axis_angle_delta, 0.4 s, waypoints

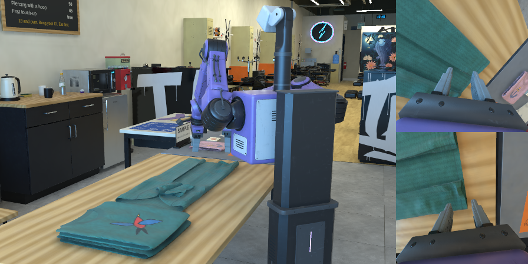R 524 -13 887, 0 0 -100, 73 -69 0, 44. L 543 158 907, 30 0 -95, 93 -23 29, 44. Base. Camera -1338 846 1346, 92 -34 -18, -35 -94 0

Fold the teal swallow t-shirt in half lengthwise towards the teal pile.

right position: 0.0 0.0 0.0; rotation: -0.12 0.99 0.06 0.1
left position: 9.6 -3.1 -2.3; rotation: 0.14 0.49 -0.86 30.3
